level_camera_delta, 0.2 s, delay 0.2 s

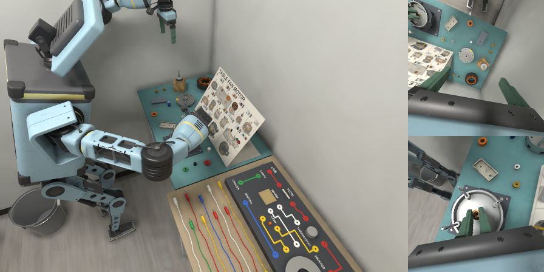R -84 861 771, -44 84 33, 61 0 80, 14. L -161 548 1136, 0 100 0, -51 0 86, 110. Base. Camera 1794, 2 75 66, 100 -3 0

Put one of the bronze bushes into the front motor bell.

R503496497500500501487 L501499500 B500500500
